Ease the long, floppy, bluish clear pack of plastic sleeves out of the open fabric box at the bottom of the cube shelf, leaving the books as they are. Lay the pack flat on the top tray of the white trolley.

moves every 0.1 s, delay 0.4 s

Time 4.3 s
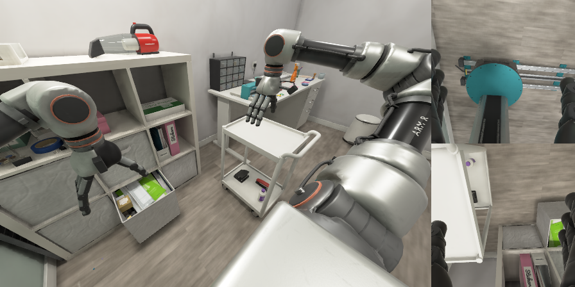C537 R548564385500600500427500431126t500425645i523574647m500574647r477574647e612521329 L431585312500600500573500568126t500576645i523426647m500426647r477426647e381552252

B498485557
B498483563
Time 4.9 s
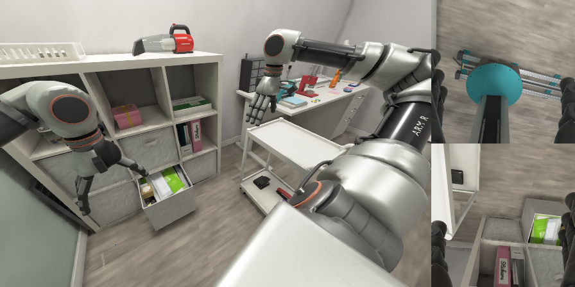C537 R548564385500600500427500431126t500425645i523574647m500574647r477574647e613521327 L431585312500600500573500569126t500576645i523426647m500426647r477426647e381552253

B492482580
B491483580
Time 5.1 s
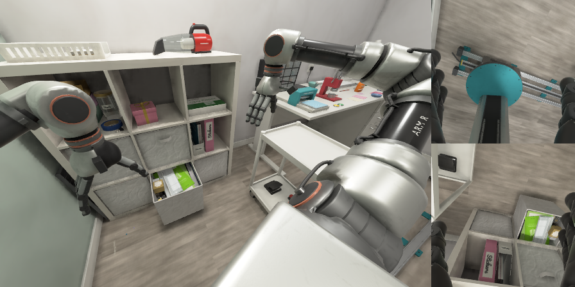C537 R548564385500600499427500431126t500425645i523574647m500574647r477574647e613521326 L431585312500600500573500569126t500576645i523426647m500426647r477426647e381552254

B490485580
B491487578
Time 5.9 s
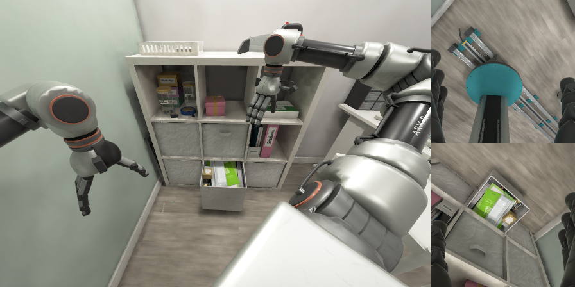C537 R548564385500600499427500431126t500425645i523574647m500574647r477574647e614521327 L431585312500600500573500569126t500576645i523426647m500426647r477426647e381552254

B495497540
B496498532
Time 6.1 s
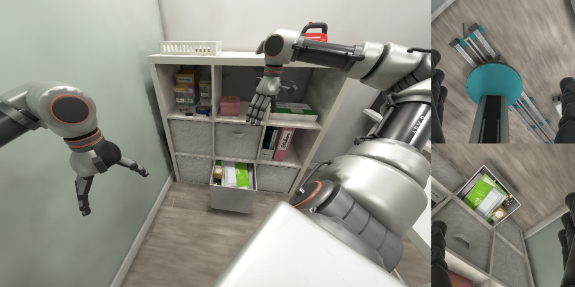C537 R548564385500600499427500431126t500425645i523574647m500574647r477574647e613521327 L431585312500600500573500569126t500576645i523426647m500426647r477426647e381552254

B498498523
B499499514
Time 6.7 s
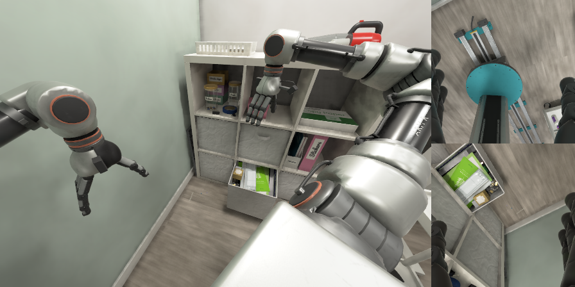C537 R548564385500600500427500431126t500425645i523574647m500574647r477574647e612521329 L431585312500600500573500569126t500576645i523426647m500426647r477426647e381552252

hold
hold
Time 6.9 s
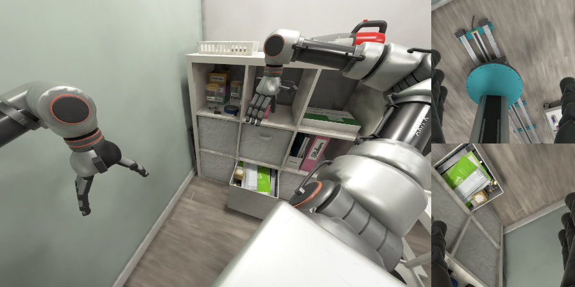C537 R548564385500600500427500431126t500425645i523574647m500574647r477574647e611521330 L431585312500600500573500569126t500576645i523426647m500426647r477426647e381552251

hold
R500505500e500505500 L500505500e500505500
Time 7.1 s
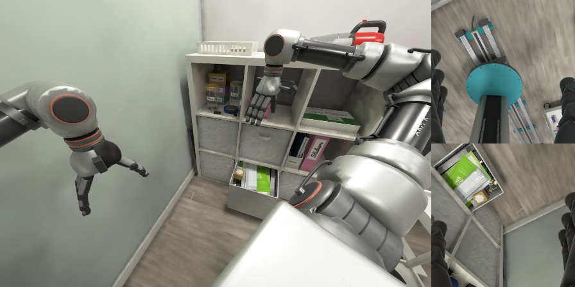C537 R548564385500600500427500431126t500425645i523574647m500574647r477574647e611521330 L431585312500600500573500569126t500576645i523426647m500426647r477426647e381552251

R500514500e500513500 L500514500e500513500
R500521500e500520500 L500521500e500520500
R500523500e500522500 L500522500e500522500
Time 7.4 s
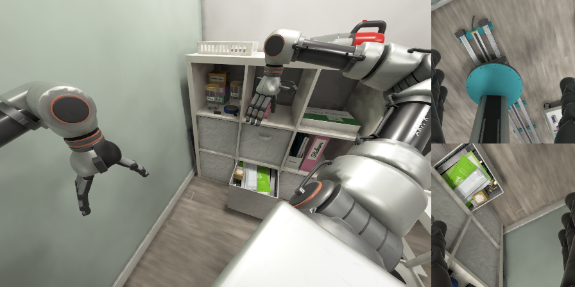C537 R548564385500600500427500431126t500425645i523574647m500574647r477574647e611521330 L431585312500600500573500569126t500576645i523426647m500426647r477426647e381552251

R500521500e500521500 L500521500e500521500
R500516500e499518500 L500516500e500518500
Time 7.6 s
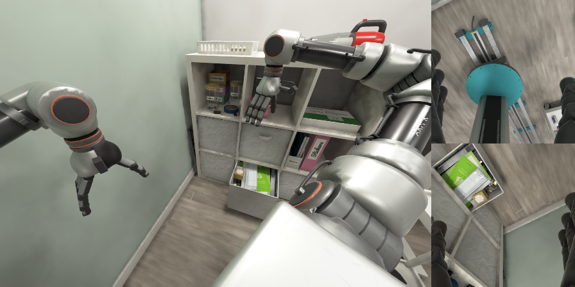C537 R548564385500600500427500431126t500425645i523574647m500574647r477574647e611520330 L431585312500600500573500569126t500576645i523426647m500426647r477426647e381551251

R500508500 L500508500
hold
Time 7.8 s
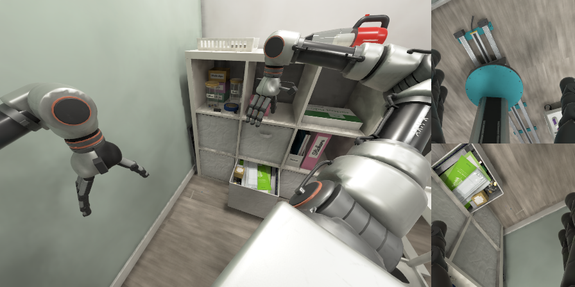C537 R548565385500600500427500431126t500425645i523574647m500574647r477574647e611520330 L431585312500600500573500568126t500576645i523426647m500426647r477426647e381551251

hold
hold
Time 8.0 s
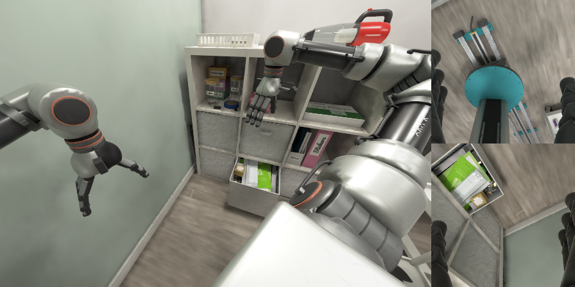C537 R548565385500600500427500431126t500425645i523574647m500574647r477574647e611520330 L431585312500600500573500569126t500576645i523426647m500426647r477426647e381551251

hold
R501508502500502500500t500504500i500496500m500496500r500496500
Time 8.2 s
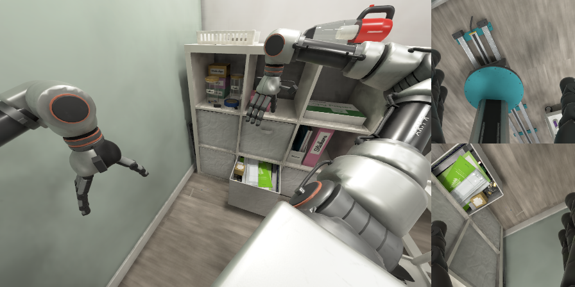C537 R548564385500600500427500431126t500425645i523574647m500574647r477574647e611521329 L431584312500600500573500569126t500576645i523426647m500426647r477426647e381552251

R502517504500504500500t500510500i500490500m500490500r500490500
R504527507500505500500t500511500i500489500m500489500r500489500
R505536509501507500500t500510499i500489499m500489499r500489499
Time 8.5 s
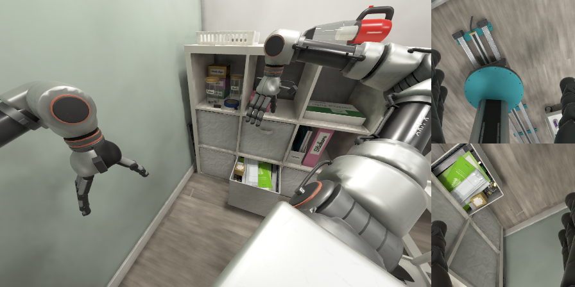C537 R548564385500600500427500431126t500425645i523574647m500574647r477574647e611521329 L431585312500600500573500569126t500576645i523426647m500426647r477426647e381552251

R506543511501509500500t500508499i500496499m500496499r500496499
R507548512501510500500i500496500m500496500r500496500
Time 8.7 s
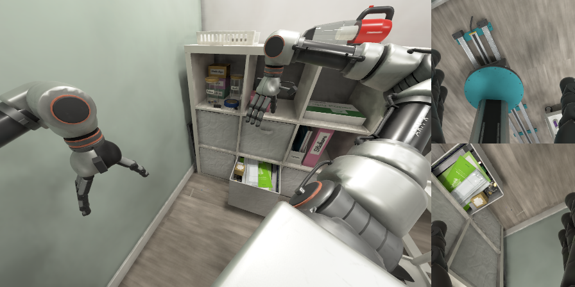C537 R548566385500600500426500432126t500425645i523573647m500573647r477573647e612522330 L431585312500600500573500569126t500576645i523426647m500426647r477426647e381552251

R507550512501511500500t500499501
R507550512501511500500t500510502i500490501m500490501r500490501
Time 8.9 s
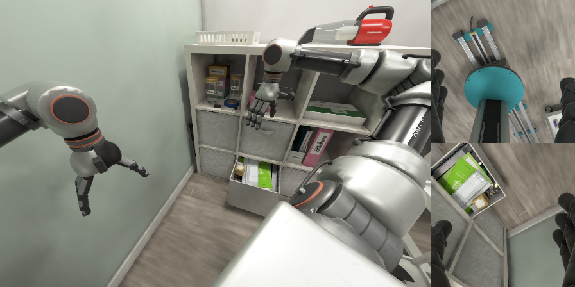C537 R549573387500600500423500436111t500434646i523563647m500563647r477563647e613525331 L431585312500600500573500569126t500576645i523426647m500426647r477426647e381552251

R507550512501510500500t500501500i500498500m500498500r500498500
R506550512502510501500t500505500i500498500m500498500r500498500
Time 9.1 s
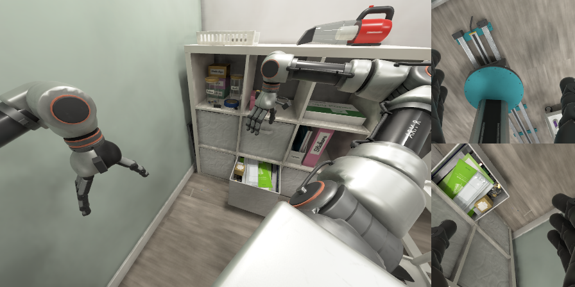C537 R550583390500600500418500442103t500439645i523560646m500560646r477560646e613528332 L431585312500600500573500569126t500576645i523426647m500426647r477426647e381552251

R507550512502511501500t500499499i500503500m500503500r500503500
R507550512501511500500t500499499
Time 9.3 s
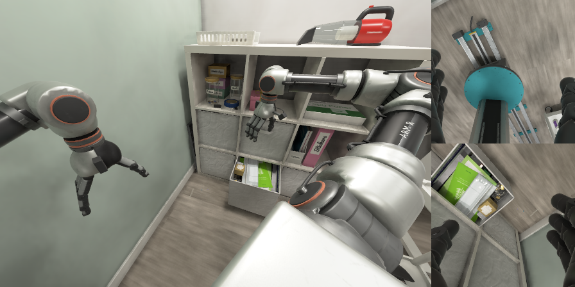C537 R551592392500600500415500447102t500439645i523559647m500559647r477559647e613529332 L431585312500600500573500569126t500576645i523426647m500426647r477426647e381552251

R507550513501511500500
R507550513502510500500
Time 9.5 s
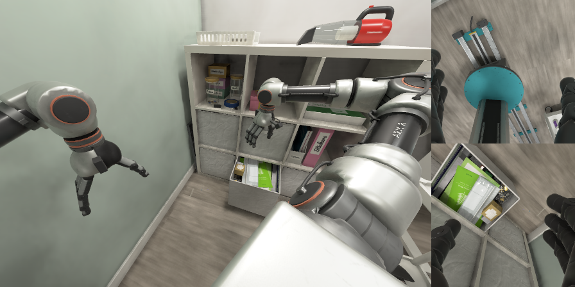C537 R553603394500600500411500454093t500443646i523554647m500554647r477554647e613532334 L431585312500600500573500569126t500576645i523426647m500426647r477426647e381552251

R507550513502510500500
R507550513502511500500
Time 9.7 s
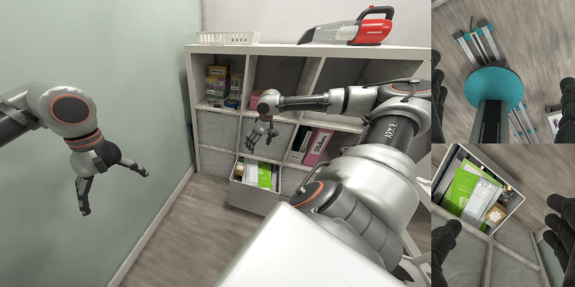C537 R554614397499600501408500462095t500443646i523555647m500555647r477555647e612535336 L431585312500600500573500569126t500576645i523426647m500426647r477426647e381552251

R507550512501511500500
R507550512501511500500
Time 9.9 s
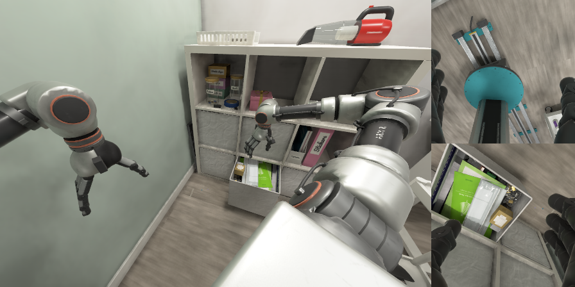C537 R556625400500600501405500470097t500442645i523556647m500556647r477556647e611540339 L431585312500600500573500569126t500576645i523426647m500426647r477426647e381552251

R508550513502511500500
R507550513502510500500
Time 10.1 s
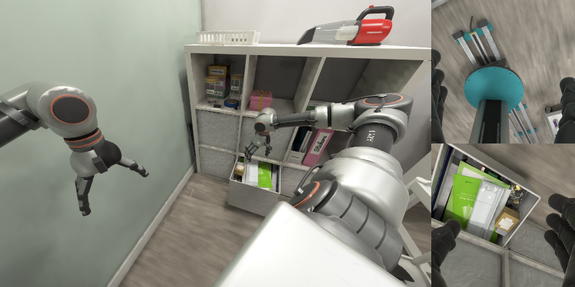C537 R558639403500600502402500479097t500442645i523557647m500557647r477557647e610550343 L431585312500600500573500569126t500576645i523426647m500426647r477426647e381552251

R507550513502510500500
R507549512502511500500
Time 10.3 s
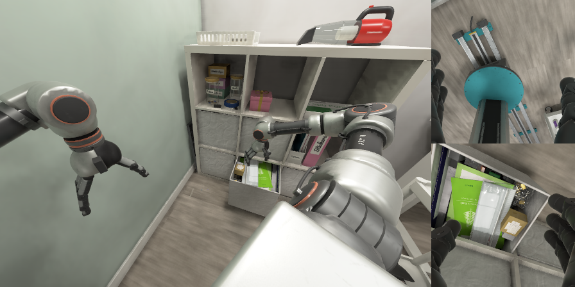C537 R559647405500600502401500485097t500442645i523557647m500557647r477557647e609554344 L431585312500600500573500569126t500576645i523426647m500426647r477426647e381552251

R507543510501509500500
R505535509501507500500
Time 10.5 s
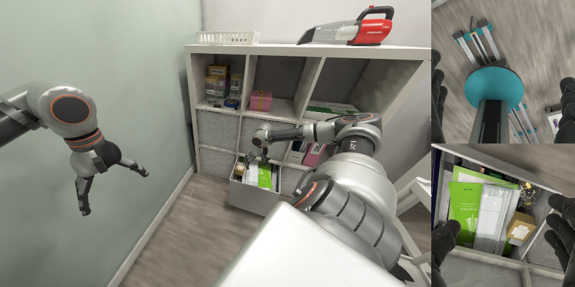C537 R560658408500600503400500494097t500442645i523557647m500557647r477557647e607562345 L431585312500600500573500569126t500576645i523426647m500426647r477426647e381552251

R504524506502506500500
R503515504501504499500
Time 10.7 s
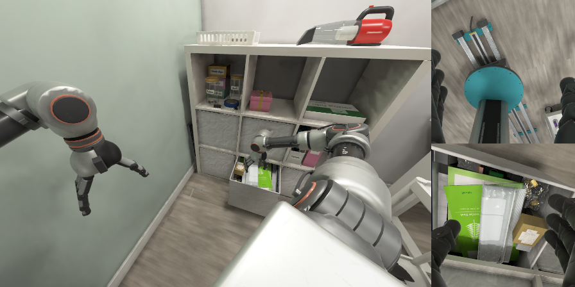C537 R562669411500600503400500501097t500442645i523557647m500557647r477557647e605571346 L431585312500600500573500569126t500576645i523426647m500426647r477426647e381552251

R502508502
R500503501
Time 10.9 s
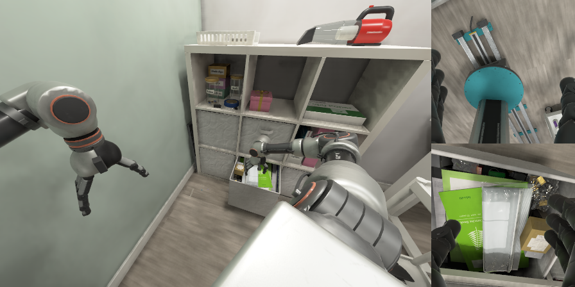C537 R563679413500600503400500509097t500442645i523557647m500557647r477557647e602580347 L431585312500600500573500569126t500576645i523426647m500426647r477426647e381552251

R500500501501500500500
R500499500
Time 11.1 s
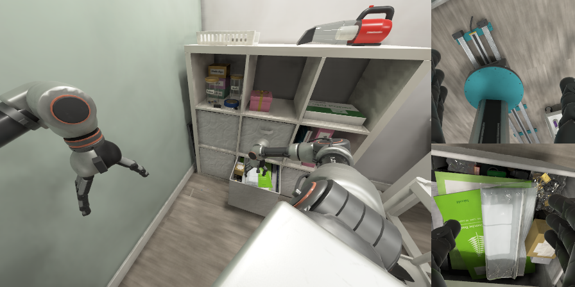C537 R564686415500600504401500514097t500442645i523557647m500557647r477557647e600586347 L431585312500600500573500569126t500576645i523426647m500426647r477426647e381552251

hold
R500501501
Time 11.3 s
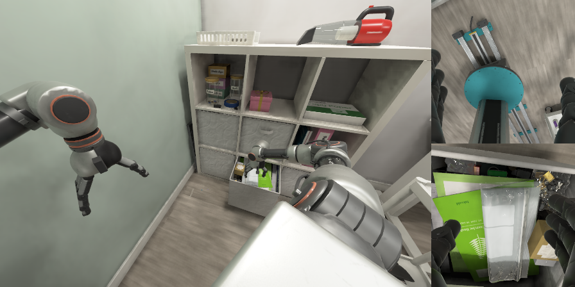C537 R564687415501600504401500514097t500442645i523557647m500557647r477557647e599587347 L431585312500600500573500569126t500576645i523426647m500426647r477426647e381552251

R501505504
R502511508
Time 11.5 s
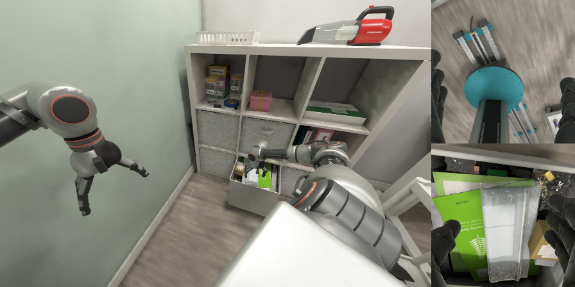C537 R564687415501600505401500514097t500442645i523557647m500557647r477557647e599587347 L431585312500600500573500569126t500576645i523426647m500426647r477426647e381552251

R502517511
R503522513
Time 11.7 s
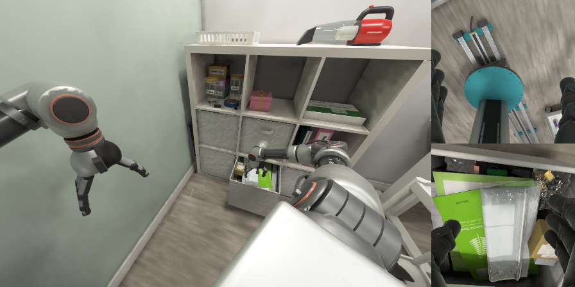C537 R564687415501600505401500514097t500442645i523557647m500557647r477557647e600586347 L431585312500600500573500569126t500576645i523426647m500426647r477426647e381552251

R502523511501501500500
R502522508
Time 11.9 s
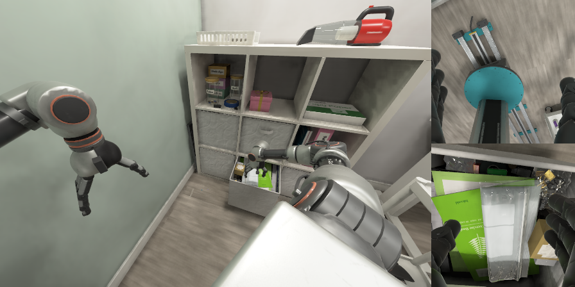C537 R565688416501600505401500515097t500442645i523557647m500557647r477557647e599587347 L431585312500600500573500569126t500576645i523426647m500426647r477426647e381552251

R501522505
R500521502
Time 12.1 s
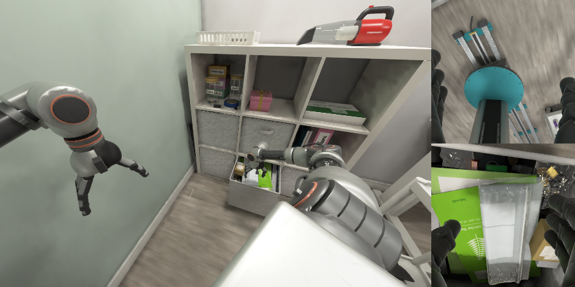C537 R565693419500600504401500514097t500442645i523557647m500557647r477557647e594595347 L431585312500600500573500569126t500576645i523426647m500426647r477426647e381552251

R500517501
R501511500
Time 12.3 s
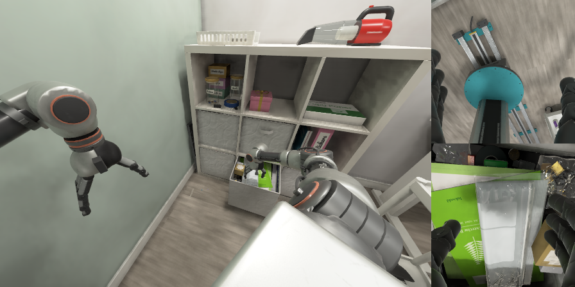C537 R565697421500600505401499515097t500442645i523557647m500557647r477557647e592597347 L431585312500600500573500569126t500576645i523426647m500426647r477426647e381552251

R500506499
hold
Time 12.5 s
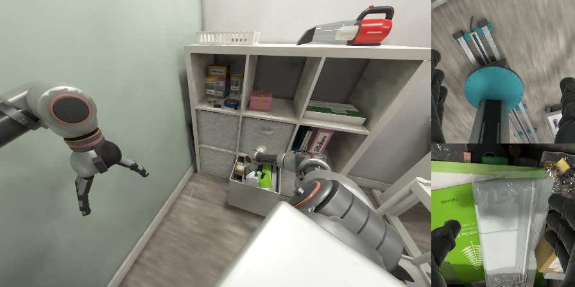C537 R566701422500600505401499515097t500442645i523557647m500557647r477557647e588601348 L431585312500600500573500569126t500576645i523426647m500426647r477426647e381552251

hold
hold
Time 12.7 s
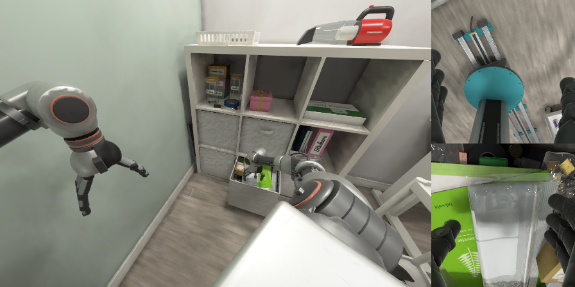C537 R566705422500600505401499515097t500442645i523557647m500557647r477557647e585604348 L431585312500600500573500569126t500576645i523426647m500426647r477426647e381552251

R500501500
R500503500
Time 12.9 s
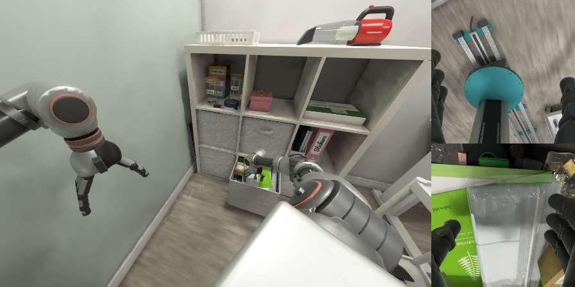C537 R566707422500600505401500515097t500442645i523557647m500557647r477557647e584605347 L431585312500600500573500569126t500576645i523426647m500426647r477426647e381552251

R500505500
R500506500
R500506500
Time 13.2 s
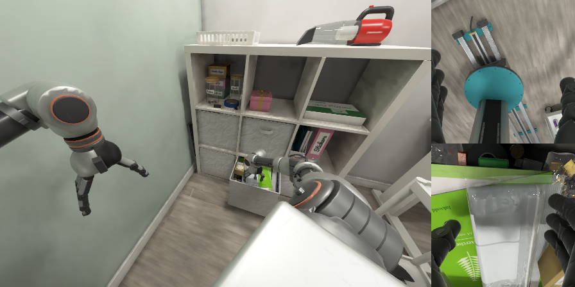C537 R566707422500600505401500515097t500442645i523557647m500557647r477557647e584605347 L431585312500600500573500569126t500576645i523426647m500426647r477426647e381552251

R500505501
R500505501
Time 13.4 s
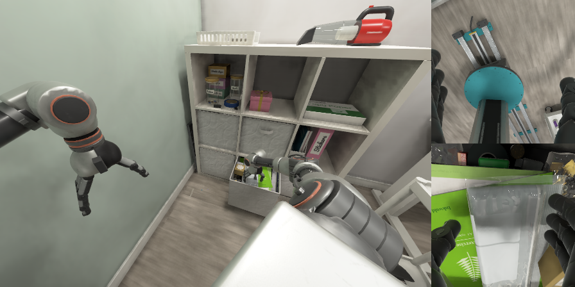C537 R566708422500600505401500515097t500442645i523557647m500557647r477557647e583606347 L431585312500600500573500569126t500576645i523426647m500426647r477426647e381552251

R499506500
R500506500
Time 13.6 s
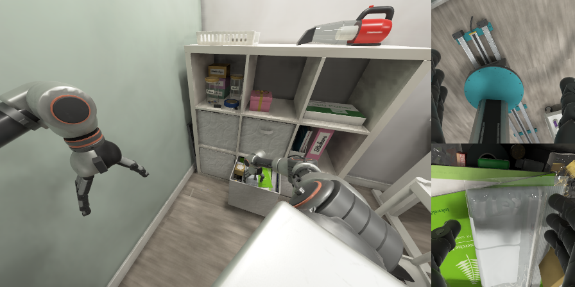C537 R566709422500600505401500515097t500442645i523557647m500557647r477557647e582607347 L431585312500600500573500569126t500576645i523426647m500426647r477426647e381552251

R501505500
R500505499
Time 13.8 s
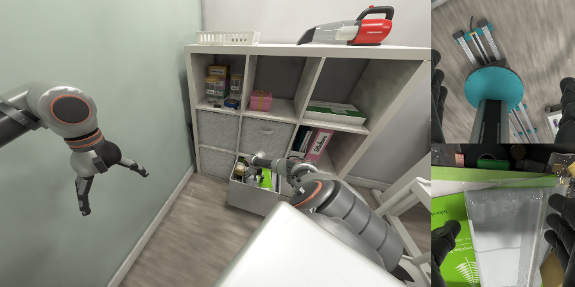C537 R566710422500600505401500515097t500442645i523557647m500557647r477557647e581607347 L431585312500600500573500569126t500576645i523426647m500426647r477426647e381552251

R500506499499500499500
R500507500i500500499m500500499
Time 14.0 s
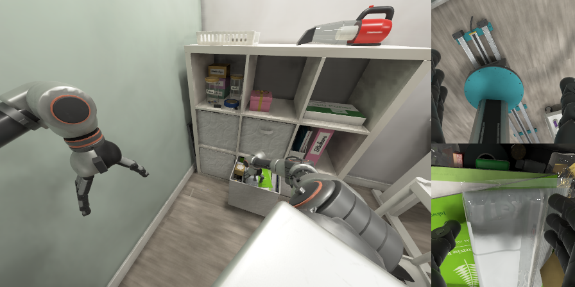C537 R566711422500600505401499515097t500442645i523557647m500557647r477557647e580608347 L431585312500600500573500569126t500576645i523426647m500426647r477426647e381552251

R500500500500500500500
Ri500498500
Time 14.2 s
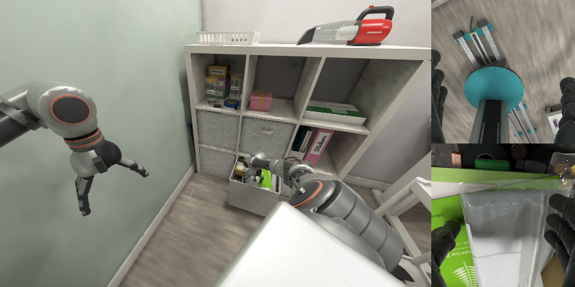C537 R566712422500600505401499515097t500442645i523557647m500557647r477557647e579609347 L431585312500600500573500569126t500576645i523426647m500426647r477426647e381552251

R501500500r500500499
hold
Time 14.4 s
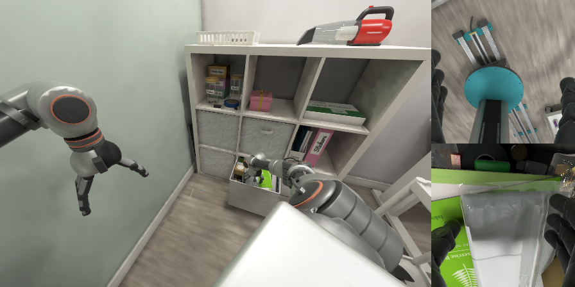C537 R566713422500600505401500515098t500442645i523558647m500557647r477557647e578610348 L431585312500600500573500569126t500576645i523426647m500426647r477426647e381552251

hold
hold
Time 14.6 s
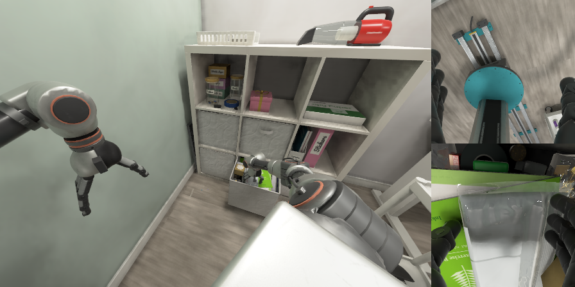C537 R566713422500600505401499515098t500442645i523558646m500557646r477557647e578610348 L431585312500600500573500569126t500576645i523426647m500426647r477426647e381552251

R499500500t500501500i500497501m500497501r500498501
R497500501t500506500i500492501m500492501r500492501
